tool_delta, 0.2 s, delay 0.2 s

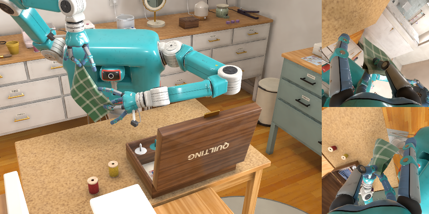R -295 471 1131, 0 100 -1, 62 1 78, 0, tips 0 -3 121, 83 0 119, 0 10 120, -76 0 122. L -210 642 1120, -97 24 9, -9 -1 -100, 0, tips 0 1 124, 75 0 122, 0 -9 126, -75 0 122. Base. Camera 794, 0 50 87, 100 0 0

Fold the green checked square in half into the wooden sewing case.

R502486507502500491500t500509494i502500499m500490494r500500500 L494507481499522502501t500485490i500500500m500524484r500500500 B500500500
